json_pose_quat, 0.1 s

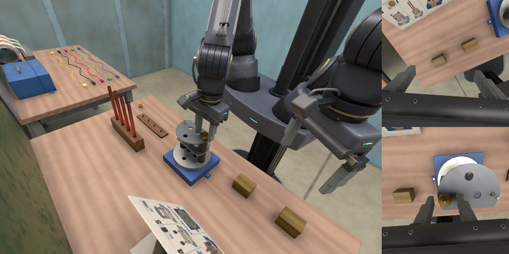R 425 71 182, 0 0 -100, 22 -97 0, 42. L 365 324 282, 0 0 -100, -34 -94 0, 110. Base. Camera 694 397 552, -43 -64 -64, -86 52 5
{"right": {"position": [0.425, 0.071, 0.182], "rotation": [0.000, 0.994, 0.113, -0.001], "gripper": 0.042}, "left": {"position": [0.365, 0.324, 0.282], "rotation": [0.001, 0.985, -0.175, 0.002], "gripper": 0.110}, "base": [0.000, 0.000, 0.000]}

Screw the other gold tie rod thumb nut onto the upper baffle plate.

{"right": {"position": [0.428, 0.050, 0.207], "rotation": [0.001, 0.992, 0.128, -0.001]}}
